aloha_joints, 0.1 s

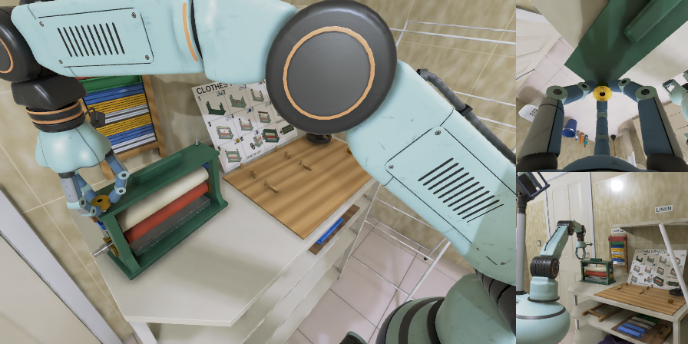R joints -35 42 48 -5 83 -168, 522 356 213, 0 0 -100, -92 -39 0, 23, tips 0 -19 146, 17 10 146, -17 10 147. Torso joints 266. Base. Camera 102 371 524, 57 -56 -60, -68 -73 3
[-0.605, 0.731, 0.837, -0.080, 1.452, -2.929, 0.16, 0.000, -0.019, 0.146, 0.017, 0.010, 0.146, -0.017, 0.010, 0.147, 0.266, 0.000, 0.000, 0.000]

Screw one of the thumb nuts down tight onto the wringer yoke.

[-0.605, 0.731, 0.851, -0.080, 1.437, -2.928, 0.06, -0.001, -0.010, 0.143, 0.008, 0.006, 0.143, -0.003, 0.002, 0.139, 0.266, 0.000, 0.000, 0.000]
